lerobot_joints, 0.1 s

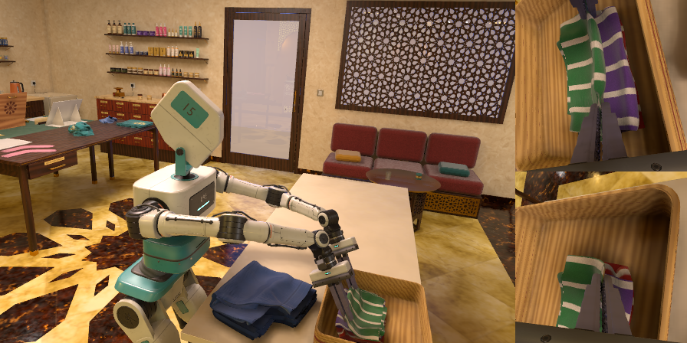R joints 99 2 -120 49 -98 64 -31, 718 -118 71, 50 -25 -83, -85 1 -52, 4. L joints 77 18 -73 57 74 -56 -60, 720 56 73, 48 -38 -79, -85 1 -53, 4. Torso joints 300. Base. Camera 725 -1167 857, -29 91 -30, 95 32 5
{"right_j1.pos": 98.5, "right_j2.pos": 1.6, "right_j3.pos": -120.4, "right_j4.pos": 49.1, "right_j5.pos": -98.1, "right_j6.pos": 64.1, "right_j7.pos": -31.1, "right_grip.pos": 3, "left_j1.pos": 77.2, "left_j2.pos": 18.0, "left_j3.pos": -73.3, "left_j4.pos": 57.4, "left_j5.pos": 73.6, "left_j6.pos": -56.1, "left_j7.pos": -60.1, "left_grip.pos": 3, "t1.pos": 299.8, "forward.pos": 0.0, "left.pos": 0.0, "turn_left.pos": 0.0}

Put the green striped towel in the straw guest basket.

{"right_j1.pos": 98.4, "right_j2.pos": 1.8, "right_j3.pos": -120.3, "right_j4.pos": 49.4, "right_j5.pos": -97.9, "right_j6.pos": 64.2, "right_j7.pos": -31.2, "right_grip.pos": 4, "left_j1.pos": 76.9, "left_j2.pos": 18.1, "left_j3.pos": -73.3, "left_j4.pos": 57.8, "left_j5.pos": 73.6, "left_j6.pos": -56.1, "left_j7.pos": -59.9, "left_grip.pos": 1, "t1.pos": 299.8, "forward.pos": 0.0, "left.pos": 0.0, "turn_left.pos": 0.0}
